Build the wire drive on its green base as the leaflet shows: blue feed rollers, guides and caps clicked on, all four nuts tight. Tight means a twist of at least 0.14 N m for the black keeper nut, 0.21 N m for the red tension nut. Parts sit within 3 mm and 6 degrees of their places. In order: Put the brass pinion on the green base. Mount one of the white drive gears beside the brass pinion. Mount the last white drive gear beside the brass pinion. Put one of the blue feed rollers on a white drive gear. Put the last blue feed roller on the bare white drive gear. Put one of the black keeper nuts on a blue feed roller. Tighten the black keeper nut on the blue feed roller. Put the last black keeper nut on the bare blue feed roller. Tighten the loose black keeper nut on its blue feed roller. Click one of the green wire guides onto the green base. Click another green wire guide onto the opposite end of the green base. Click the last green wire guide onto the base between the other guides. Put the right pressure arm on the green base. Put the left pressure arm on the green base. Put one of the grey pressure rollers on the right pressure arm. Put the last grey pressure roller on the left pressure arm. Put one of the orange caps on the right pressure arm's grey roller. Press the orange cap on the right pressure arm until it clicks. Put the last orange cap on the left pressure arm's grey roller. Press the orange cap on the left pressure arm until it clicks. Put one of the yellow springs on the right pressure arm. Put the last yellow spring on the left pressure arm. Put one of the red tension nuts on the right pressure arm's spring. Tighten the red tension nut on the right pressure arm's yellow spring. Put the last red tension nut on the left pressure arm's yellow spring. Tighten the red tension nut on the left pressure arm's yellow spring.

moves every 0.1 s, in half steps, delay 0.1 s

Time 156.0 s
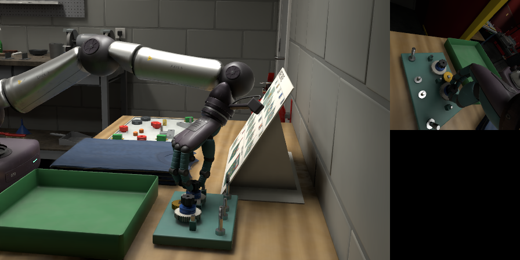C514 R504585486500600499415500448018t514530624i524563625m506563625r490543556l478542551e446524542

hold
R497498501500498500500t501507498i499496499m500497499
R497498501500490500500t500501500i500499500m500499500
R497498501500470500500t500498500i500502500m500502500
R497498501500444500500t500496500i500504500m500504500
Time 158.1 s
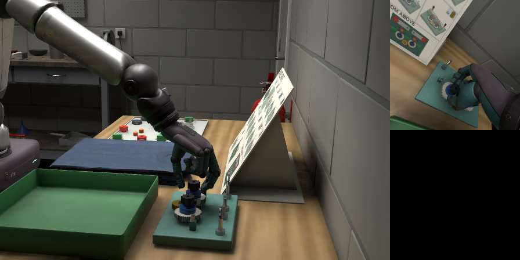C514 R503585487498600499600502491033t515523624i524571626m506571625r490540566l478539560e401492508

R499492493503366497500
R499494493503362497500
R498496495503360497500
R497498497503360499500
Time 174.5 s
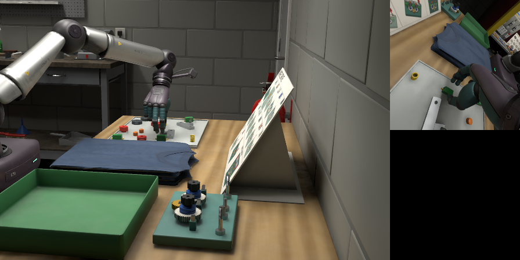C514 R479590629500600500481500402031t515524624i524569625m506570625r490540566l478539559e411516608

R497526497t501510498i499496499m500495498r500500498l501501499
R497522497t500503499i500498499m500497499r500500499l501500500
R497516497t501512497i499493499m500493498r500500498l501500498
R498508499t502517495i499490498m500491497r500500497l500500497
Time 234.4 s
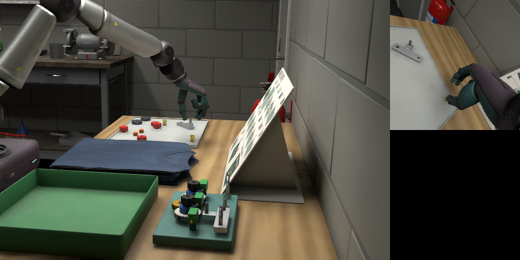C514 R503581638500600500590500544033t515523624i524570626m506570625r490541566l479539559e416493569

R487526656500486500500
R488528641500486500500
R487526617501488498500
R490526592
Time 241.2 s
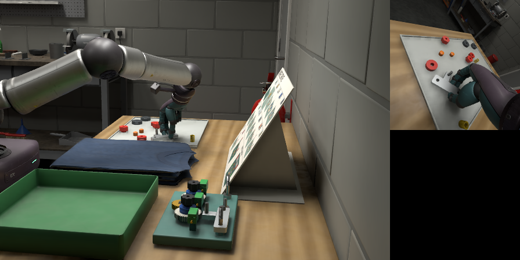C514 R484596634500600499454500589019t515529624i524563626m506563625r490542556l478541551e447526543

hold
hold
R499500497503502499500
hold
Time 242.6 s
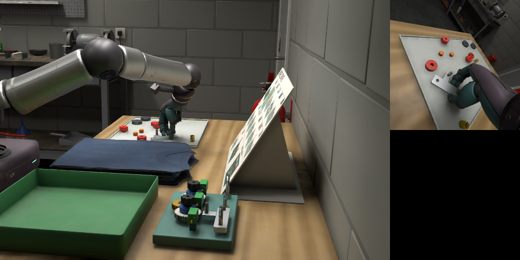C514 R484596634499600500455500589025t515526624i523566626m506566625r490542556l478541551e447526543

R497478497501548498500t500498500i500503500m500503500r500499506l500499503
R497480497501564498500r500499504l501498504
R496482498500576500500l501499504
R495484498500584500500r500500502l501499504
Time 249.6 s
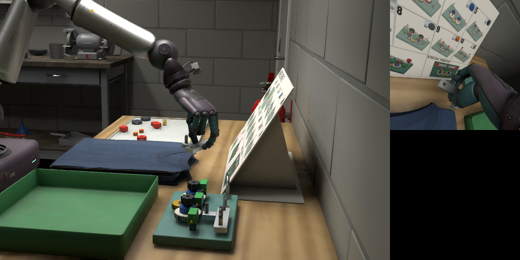C514 R510576532499600500582501442019t515529624i524563626m506563625r490542556l478542551e406485560

R541490334499454497500
R538494346499454497500
R534498360501456498500
R528504383501462498500
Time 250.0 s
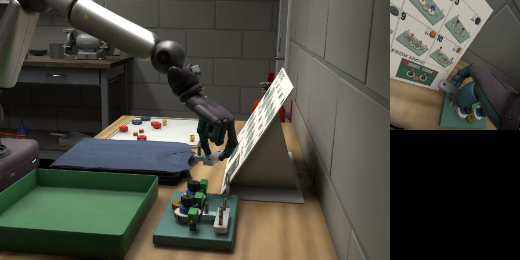C514 R517575505499600499594501466019t515529624i524563626m506563625r490542556l478542551e411487538

R522510407501468498500
R515514437501478498500
R509516460501486498500
R504514482
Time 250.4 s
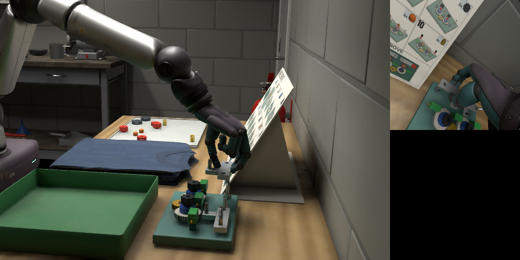C514 R521577490500600500598500483019t515529624i524563626m506563625r490542556l478542551e415493521

R501512494
hold
hold
hold
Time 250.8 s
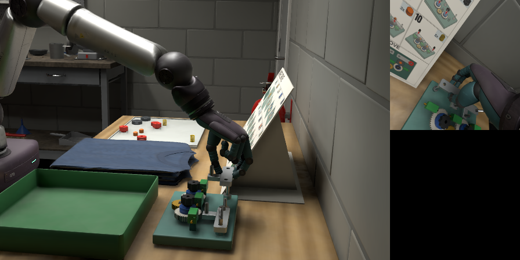C514 R521579489500600500599500484019t515529624i524563626m506563625r490542556l478542551e416495517

hold
hold
hold
R497498503
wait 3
R500500500498500499500
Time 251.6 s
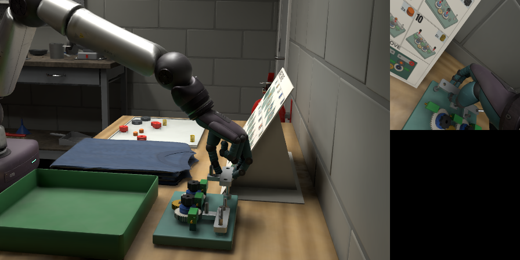C514 R521579489500600500599500484019t515529624i524563626m506563625r490542556l478542551e415495518

R500502500
R499504502
R497504501498500499500
R497506501
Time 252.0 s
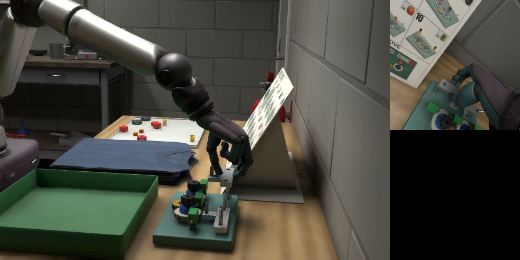C514 R521579489500600499599499484019t515529624i524563626m506563625r490542556l478542551e416495518

R498506499
R498506499
hold
hold
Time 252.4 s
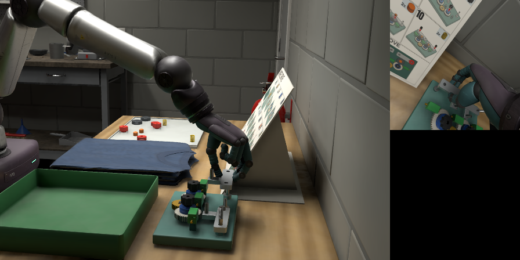C514 R521581489501600499599499484019t515529624i524563626m506563625r490542556l478542551e416495518

hold
R497500501500502500500
R497502501498502499500
R497506501
R497510501
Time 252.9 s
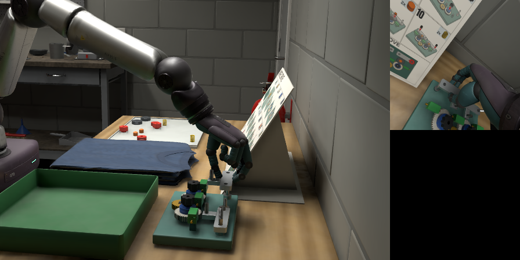C514 R521581489501600498599499484019t515529624i524563626m506563625r490542556l478542551e416495518

R498518499
R498522499
R498520499
R497516501t503519494r500501500
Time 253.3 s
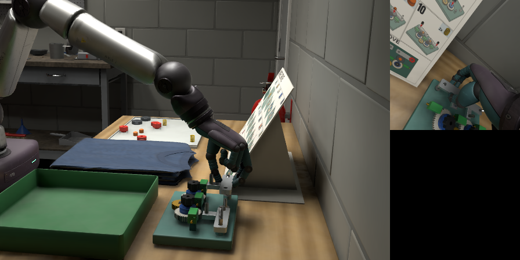C514 R521584489501600498599499484019t515529624i524563626m506563625r490542556l478542551e417496518

R499510502
R499508502
R500508500
R497508501
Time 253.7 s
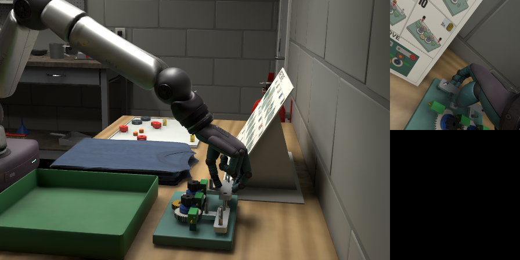C514 R521587489501600498599499483019t515529624i524563626m506563625r490543556l478542551e418497517

hold
hold
hold
R498504499
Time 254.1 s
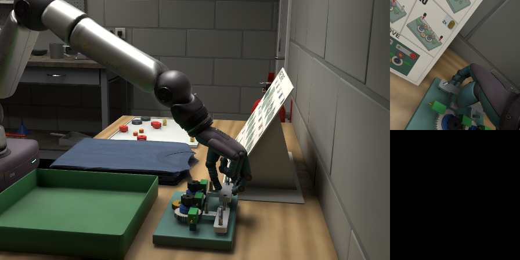C514 R521588489501600498599499483019t515529624i524563626m506563625r490543556l478542551e418497517

R498508499
R498514499
R497516501
R497514501
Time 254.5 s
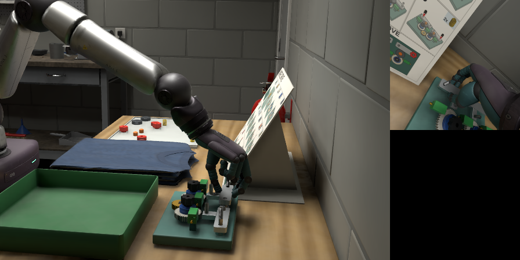C514 R521589489501600498599499484019t515529624i524563626m506563625r490543556l478542551e418498517

R497510501
hold
R499502502
hold
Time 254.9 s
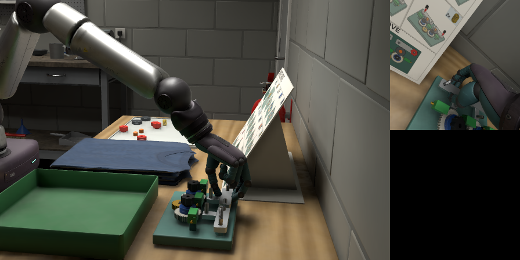C514 R521591489501600498599499484019t515529624i524563626m506563625r490543556l478542551e419498516

hold
Rt502510498i499494499m500495498
R497496501t500501500i500501500m500500501
R497490501t500498500i500502500m500502500
R497482501t500496500i500504500m500504500
R497464503t500490499i500512499m500511499r500499502l500499501
R494446508t500489499i500513499m500512499r500497503l501498505
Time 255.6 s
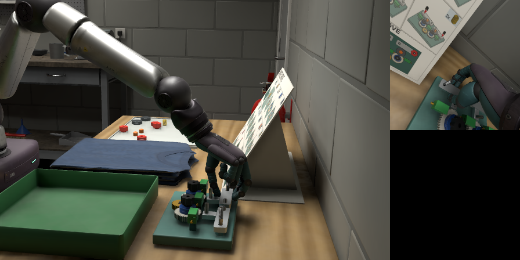C514 R521590489501600498599499484024t515527624i524565626m506565626r490543556l478542551e419498517

R483434529t500493500i500509500m500509500r500499505l500499504
R468430558500498500500i500503500m500503500r500499503l501498504
R449438595r500501505l501499504
R437448623500496500500r500499505l501499504
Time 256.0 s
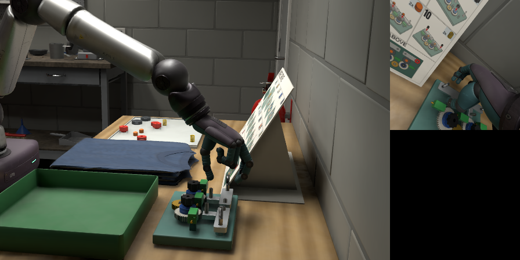C514 R519581493501600498599499484045t515517624i524577626m506577625r490541560l478540555e414493521

R428462641502496501500r500499505
R428472647502494501500r500500502
R428480652502494501500r500500501l500500501
R430486653500494500500
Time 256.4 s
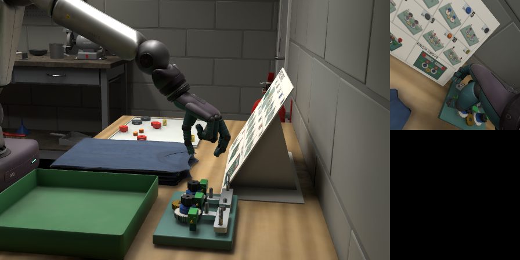C514 R508573515501600498599498486044t515517624i524576625m506576625r490540566l479539559e402483534

R433490656499494502500
R435494657501494503500
R436498658
R436500658502496501500
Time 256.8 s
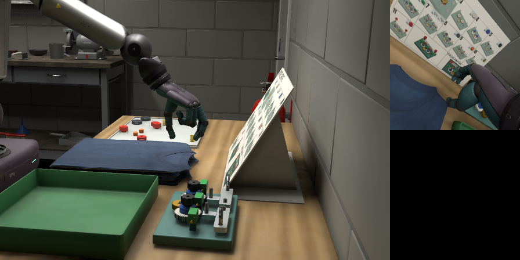C514 R497572542501600498599499490044t515517624i524576625m506576625r490540566l478539559e390478545

R440502659500494500500
R442502660500494500500
R445504659502494501500
R448506661502496501500
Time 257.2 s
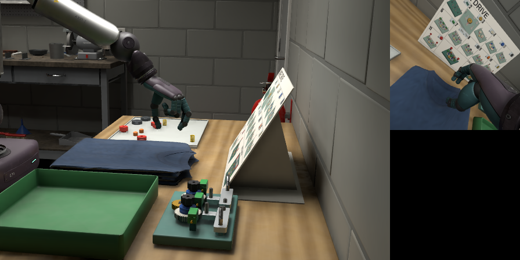C514 R486572569501600498600499493044t515517624i524576625m506576625r490540566l478539559e383477551

R450508662502496501500
R452510662502496501500
R454510661502494501500
R456510662
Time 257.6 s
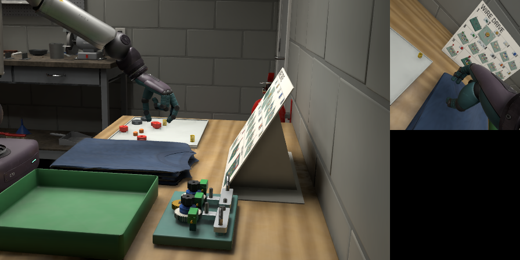C514 R478573596501600499600499495044t515517624i524576625m506576625r490540566l478539559e384477557

R458512663500494500500
R460514664e540526568
R462516665502494501500
R464516664502494501500
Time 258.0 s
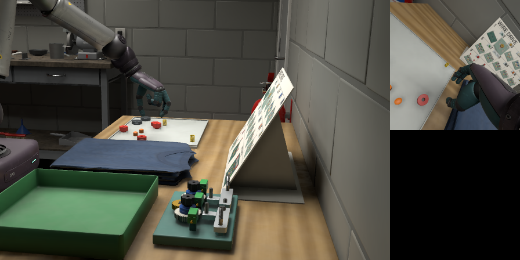C514 R471576624500600499600500498044t515517624i524576625m506576625r490540566l478539559e389480567

R468516665
R468518665503494499500
R470520666
R473522665503494499500
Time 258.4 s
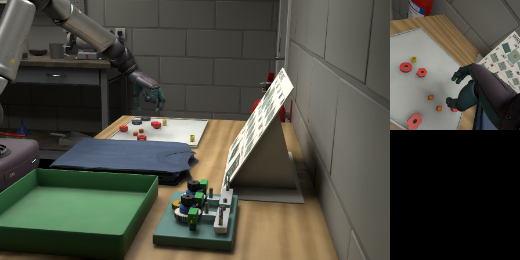C514 R465579652500600499600500501044t515517624i524576625m506576625r490540566l478539559e395488582

R475522664
R478524663500494500500
R481526651
R483528637500496500500
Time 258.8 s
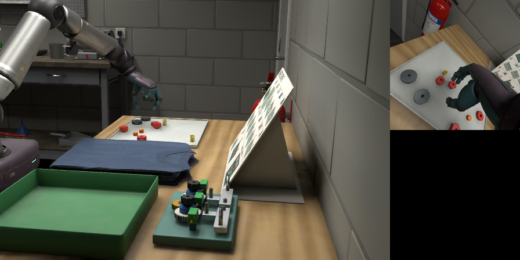C514 R461582680500600499600500504044t515517624i524576625m506576625r490540566l479539559e399501600

R487526612503496499500
R491524590
R493522560
R494520539
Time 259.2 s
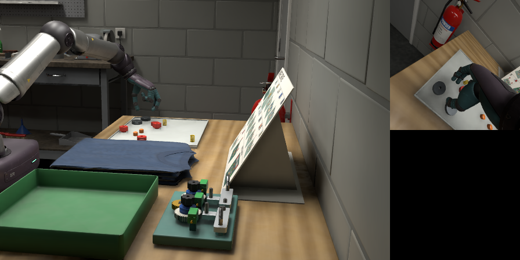C514 R459587701500600499600500506044t515517624i524576625m506576625r490540566l479539559e400520615

R496516518
R499510506
hold
hold
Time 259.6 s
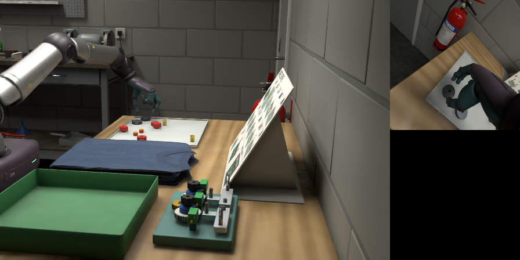C514 R458591707500600500600500507044t515517624i524576625m506576625r490540566l479539559e400527619

hold
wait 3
R498498495
hold
hold
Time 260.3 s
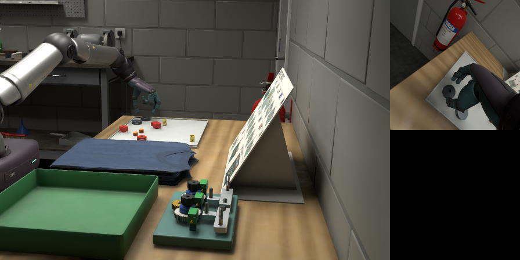C514 R458591707500600500600500507044t515517624i524576625m506576625r490540566l479539559e400527619

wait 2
R499508497t500498500i500502500m500502500
R499520497
R499528497
R498526499
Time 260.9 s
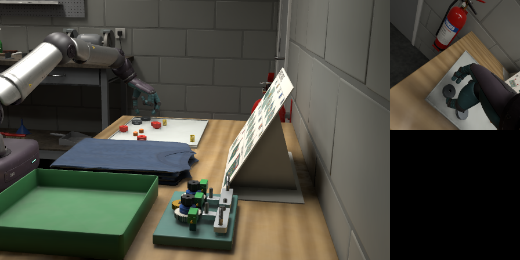C514 R459592706500600500600500507047t515516624i524578625m506578625r490540566l479539559e400526619

R498520499
R496514498
R497508497
hold
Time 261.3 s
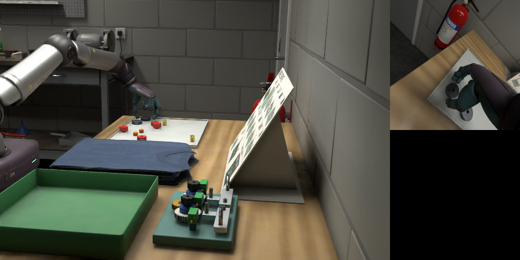C514 R459596707500600500600500507048t515515624i524578625m506578625r490540566l479539559e400528620

hold
hold
Rt500506500i500495500m500495500
hold
Ri500495500m500495500
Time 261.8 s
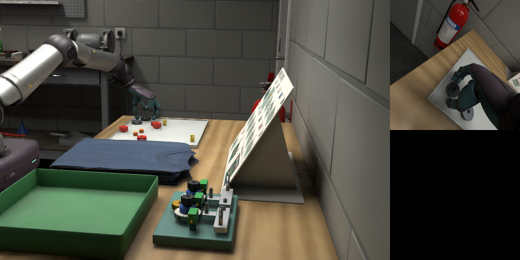C514 R458597706500600500600500507047t515516624i524577625m506577625r490540566l479539559e400528619

Rt500504500i500495500m500495500
Rt500504500i500495500m500495500
Rt500504500i500495500m500498500
Rt500499500i500495500m500501500
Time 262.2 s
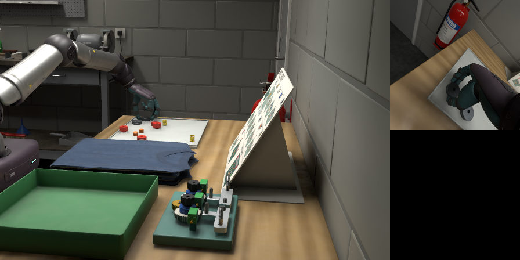C514 R458597706500600500600500507035t515521625i524571625m506572626r490540566l479539559e400528619

Rt500505499i499498500m500497499
Rt501511498i499496499m500494498r500500497l501501498
Rt501510498i499498499m500495499
R499494497t501510498i500497499r500500497l501500497
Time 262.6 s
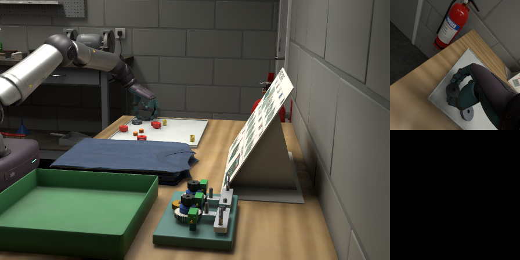C514 R458597706500600500600500507034t515521624i524569626m506571625r490540565l479539559e400528619

R500484496t501510498i500496499m500495499r500500497l501500498
R503474484500502500500l500500498
R505466463500506500500r500500497l500500498
R511466435500512500500r500500497l500500498
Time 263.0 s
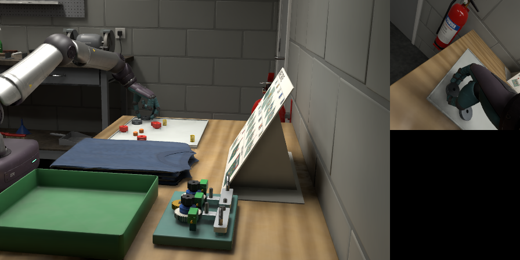C514 R459595706500600500600500506033t515522624i524569625m507571626r490540561l479540556e400527619

R516466409500518500500
R523466383500524500500t501512498i499495499m499493498r500501497l500501498e504414436
R527466361500528500500t501513497i499494498l500501498
R532468345500530500500t501514497
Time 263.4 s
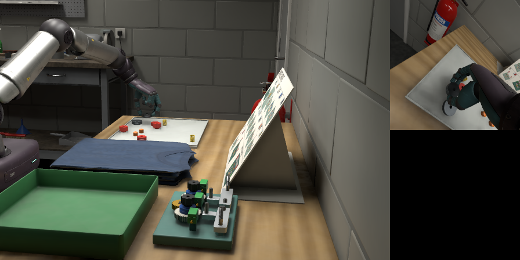C514 R461590693500600500600500497033t515522624i524569625m506571626r490540559l479540554e400514611

R531472337500532500500m500493497r500501499l500501498
R532474335499532502500i499494499
R532476335497534501500l500501499
R532478335497534501500m500493498r499501499
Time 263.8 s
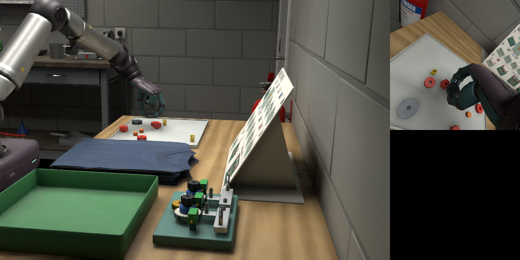C514 R467585667500600501598500480032t515523624i524569625m506571625r490542557l478541551e399499597

R531478337498534499500
R532480335500532500500
R532480335500532500500
R532482335499532502500
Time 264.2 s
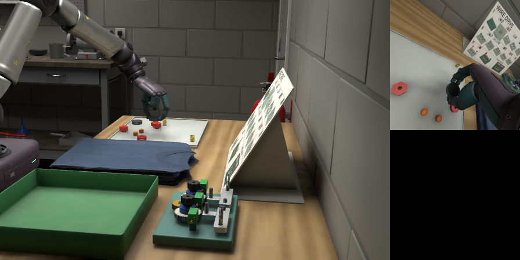C514 R473582639500600500592500461032t515523624i524569625m506571625r490542556l478542551e397490585

R532482335497534501500
R532484335497534501500
R530484334498534499500
R530486334500532500500
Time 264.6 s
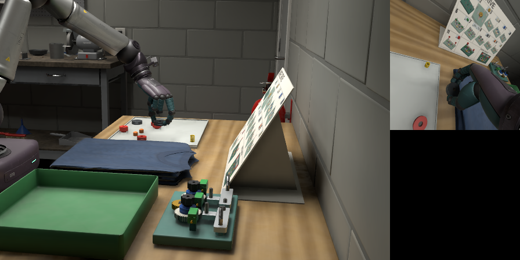C514 R479580611500600500583500444032t515523624i524569625m506571625r490542556l478542551e395485575

R529486336500532500500
R531486337500532500500
R532486335498534499500
R532488335498534499500
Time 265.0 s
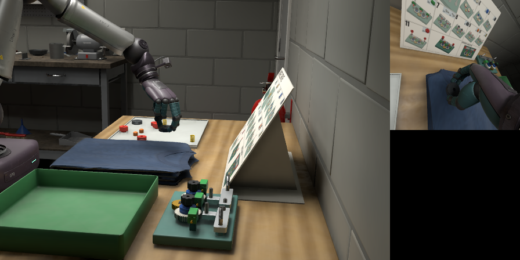C514 R485578584500600500571501429032t515523624i524569625m506571625r490542556l478542551e394482567

R532490335500532500500
R532490335500532500500
R533490333500532500500
R532492335498534499500e542512470
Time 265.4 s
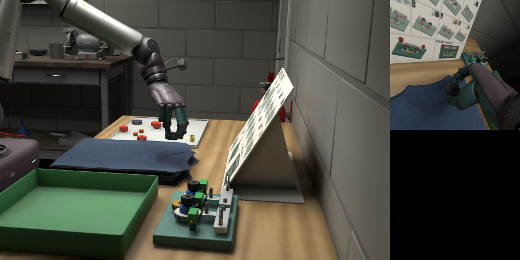C514 R491576556500600500556501417032t515523624i524569625m506571625r490542556l478542551e397482562

R532492335498534499500
R530494334498534499500
R530494334500532500500
R530496334500532500500
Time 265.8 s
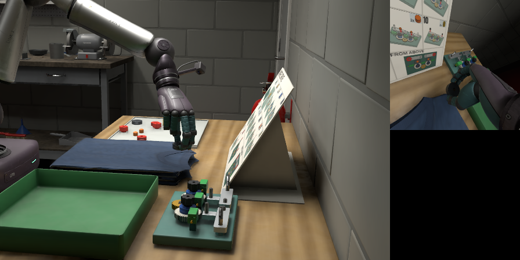C514 R497575528500600500538500408032t515523624i524569625m506571625r490542556l478542551e404484558

R530496334501532498500
R532500335499534497500
R532502335499534497500
R530508343498532499500
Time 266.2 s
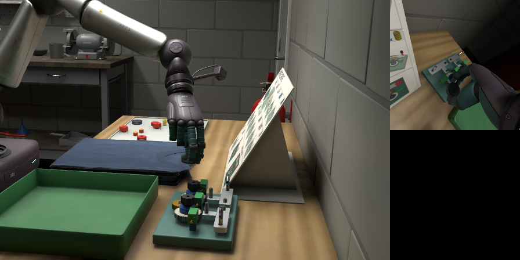C514 R503575500500600500520501402032t515523624i524569625m506571625r490542556l478542551e416490551

R526510354498528499500
R521514374500524500500
R518518396500520500500
R513524427501514498500
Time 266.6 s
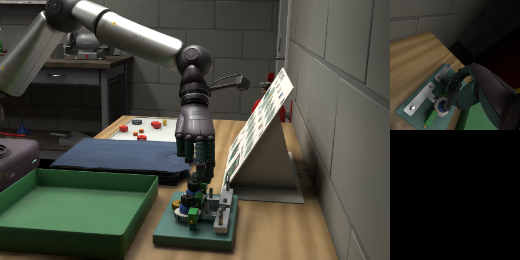C514 R508577475499600500503500400032t515523624i524569625m506571625r490542556l478542551e428500541

R506526457498508499500
R502524481
R501516494498502499500t500513497r500501500
R499510497
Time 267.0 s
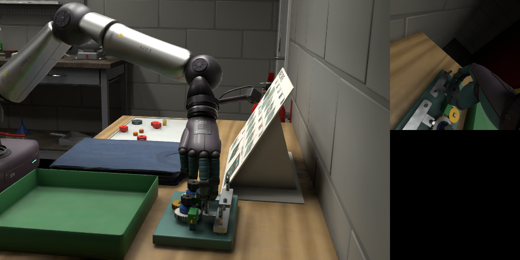C514 R510581465499600500496500400032t515523624i524569625m506571625r490542556l478542551e433506535

hold
hold
hold
hold
hold
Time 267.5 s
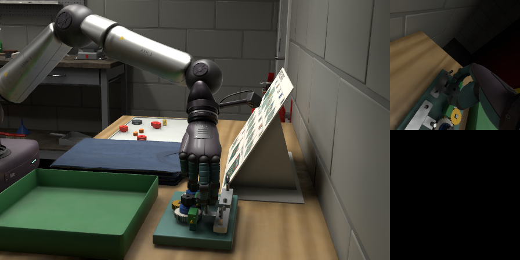C514 R510583465500600500496500400032t514523624i524569625m506571625r490543556l478542551e434507535

R498498504
hold
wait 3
R497500501502498501500
R500502500501496503500
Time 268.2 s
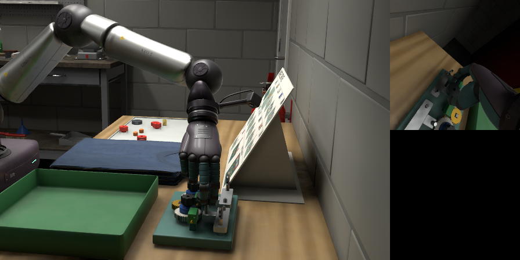C514 R510583465500600500496500400032t514523624i524569625m506571625r490543556l478542551e434507535

R500504500
R500504500
R497506501
R497508501
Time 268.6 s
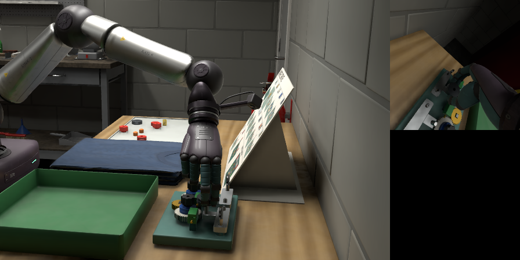C514 R511583465498600500497500400032t514523624i524569625m506571625r490543556l478542551e434507535

hold
R498502499
hold
hold
